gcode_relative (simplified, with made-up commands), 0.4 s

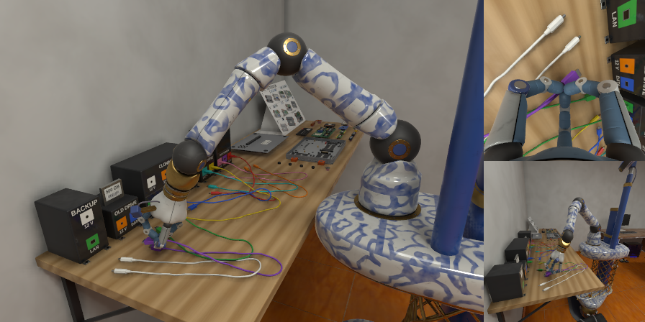R 557 331 44, 44 10 -89, 62 -76 22, 3, tips 0 -10 133, 7 4 131, -9 6 133. Base. Camera 42 841 494, 43 -83 -34, -89 -45 -4

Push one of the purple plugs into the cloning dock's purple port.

G91 G1 X3.0 Y-20.3 Z29.2 A-1.7 B-3.7 C-11.5 S2.6
M100 (index) 1.1 1.0 0.8
M100 (middle) -0.8 0.9 -0.1
